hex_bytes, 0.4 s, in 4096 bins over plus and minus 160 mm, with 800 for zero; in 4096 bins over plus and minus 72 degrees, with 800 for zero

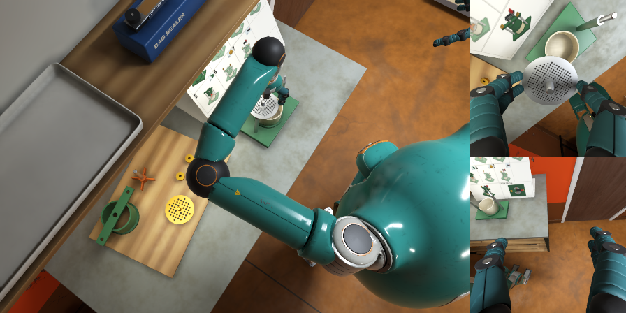R 564 737 603, -59 71 39, 56 1 83, 126, tips 0 -75 146, 12 74 147, -12 74 147. L 68 863 434, 1 100 -1, 100 0 10, 84, tips 0 55 146, 12 -46 147, -12 -47 146. Base. Camera 1048, -1 95 30, 100 1 0

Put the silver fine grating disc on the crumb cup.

80080080080080080000080080080080080080080080080097D9528E480080080072B800800800800800800800800800800800800
